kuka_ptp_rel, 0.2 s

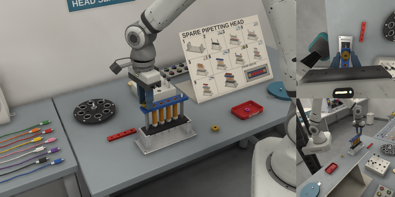R joints 13 18 115 0 47 -64, 506 -99 176, 1 0 -100, 78 -62 0, 32. Torso joints 484. Base. Camera 234 622 665, 29 -80 -52, -95 -31 -6

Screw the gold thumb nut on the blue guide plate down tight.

PTP_REL {A1 0.08, A2 0.12, A3 -0.22, A4 0.22, A5 0.24, A6 -24.04}
